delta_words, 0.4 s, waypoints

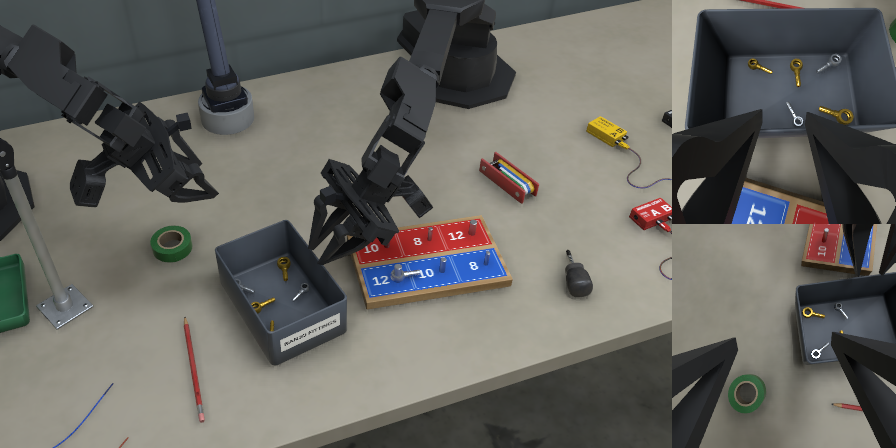R -192 661 766, 51 82 27, 44 2 -90, 66. L -30 749 712, -54 81 -25, -42 1 91, 30. Camera 846, -1 70 71, 100 1 0

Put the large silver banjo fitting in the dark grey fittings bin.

R right 0 tipaway 0 L right 129 down 26 away 24 tipnear 1 cw 4 tipleft 3 open 5
